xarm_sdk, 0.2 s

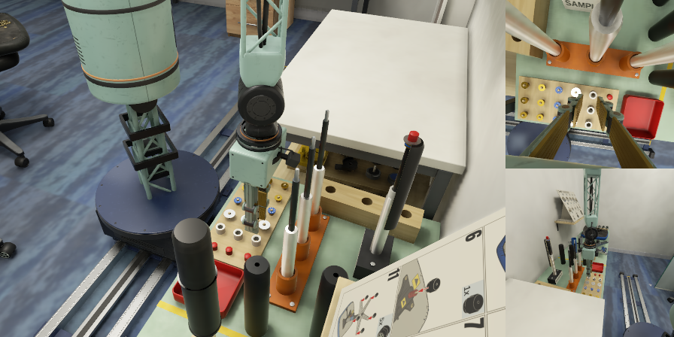R 97 -640 94, -1 3 -100, -78 -63 -1, 36. Base. Camera -213 -1197 799, 36 67 -65, 88 -48 0
arm.set_servo_cartesian([97.4, -639.8, 94.2, -179.5, 1.5, -51.1])
arm.set_gripper_position(175)
base.move(0.0, 0.0, 0.0)

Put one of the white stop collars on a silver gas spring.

arm.set_servo_cartesian([95.9, -641.2, 89.9, -179.5, 1.5, -51.1])
base.move(0.1, 0.1, 0.0)
